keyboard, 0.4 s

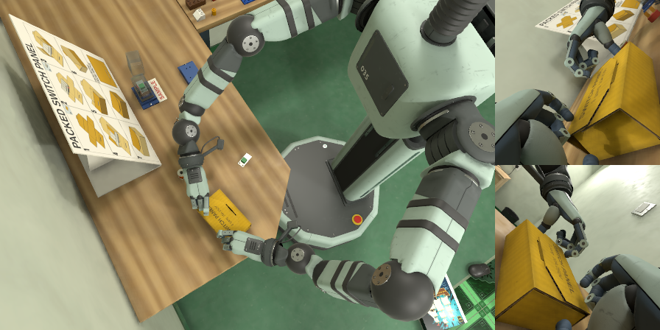R -63 910 236, 11 87 -48, 18 -49 -85, 28, tips 13 11 90, 13 68 92, 5 36 63, -9 34 55. L 5 919 148, -47 87 12, 84 49 -23, 29, tips 13 -12 90, 13 -69 89, 5 -37 63, -8 -34 56. Base. Camera 947, 5 93 36, 100 -5 0

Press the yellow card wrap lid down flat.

R> d5 s5 x1 L> f2 x1
